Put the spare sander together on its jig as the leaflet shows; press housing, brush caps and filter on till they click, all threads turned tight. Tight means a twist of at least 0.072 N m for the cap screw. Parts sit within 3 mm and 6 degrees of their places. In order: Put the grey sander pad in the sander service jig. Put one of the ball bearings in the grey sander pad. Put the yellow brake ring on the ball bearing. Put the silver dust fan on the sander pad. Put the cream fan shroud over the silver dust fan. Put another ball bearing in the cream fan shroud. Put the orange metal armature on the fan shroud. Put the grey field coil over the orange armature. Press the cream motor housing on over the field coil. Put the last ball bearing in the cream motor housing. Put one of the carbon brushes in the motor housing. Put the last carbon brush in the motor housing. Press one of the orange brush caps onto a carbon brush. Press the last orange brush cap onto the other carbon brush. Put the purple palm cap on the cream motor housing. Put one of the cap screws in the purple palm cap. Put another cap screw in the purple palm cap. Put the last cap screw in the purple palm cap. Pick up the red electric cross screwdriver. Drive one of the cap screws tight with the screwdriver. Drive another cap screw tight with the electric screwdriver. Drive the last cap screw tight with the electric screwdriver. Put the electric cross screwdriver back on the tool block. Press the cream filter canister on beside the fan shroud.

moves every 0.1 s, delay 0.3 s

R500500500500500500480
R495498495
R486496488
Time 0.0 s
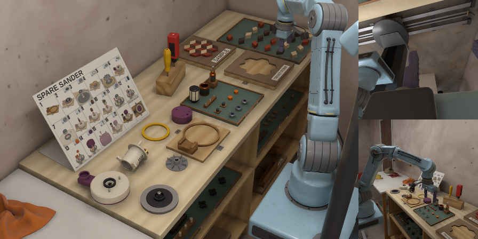C536 R598718664500600500555500584072e610649585

R475499479
R466507471
R461512466
R460515464
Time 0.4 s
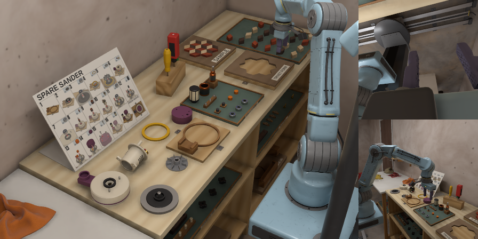C536 R592717659500600500555500584052e608646581

R460516465
R460516465
R460516465
R460516465
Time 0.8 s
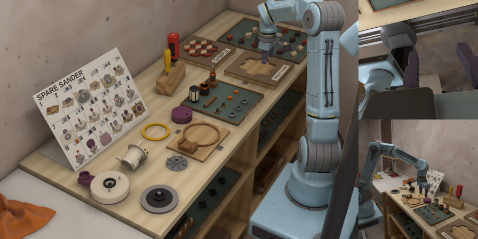C536 R575723644500600500555500584052e602642573

R460516465
R460516464
R462514463
R463512462
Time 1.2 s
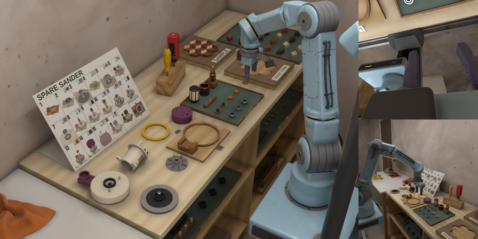C536 R557731628500600500555500584052e596641568

R464510459e489499493
R464509457
R467508457
R467506455
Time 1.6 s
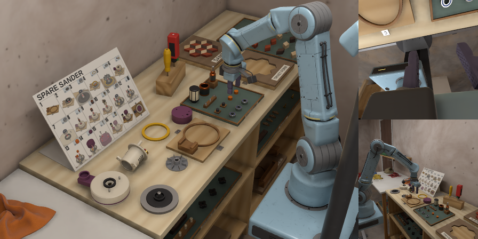C536 R541736612500600500555500584052e590640565

R469505454
R469504454
R469504454
R469504453
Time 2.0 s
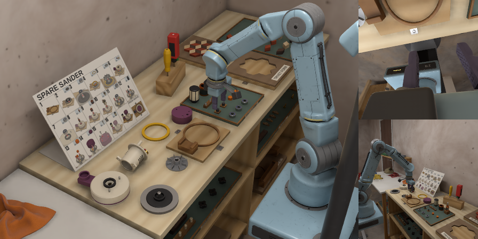C536 R526739592500600500555500584052e584640561

R470505454
R469505454
R469504454
R469504453e476508495
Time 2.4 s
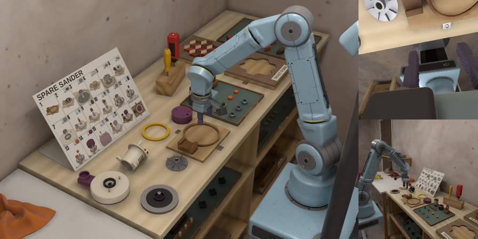C536 R513741572500600500555500584052e577641557

R469504453e474509495
R469505453e472510492
R470505454e472511489
R470505454e471513487
